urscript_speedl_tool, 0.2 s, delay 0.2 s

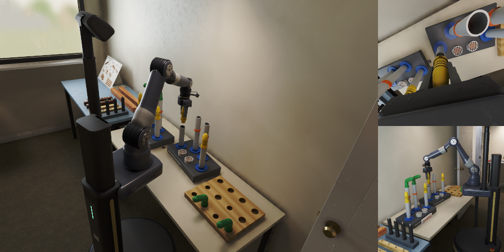R 25 755 1495, 0 100 -1, 51 -1 -86, 33. Base. Camera 1085, 4 49 87, 100 -8 0

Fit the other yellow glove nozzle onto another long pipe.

speedl(in_tool([-0.009, -0.010, 0.081, 0.00, 0.00, 0.00]), a=5)
rq_move(203)
set_base([0.000, 0.000, 0.00])
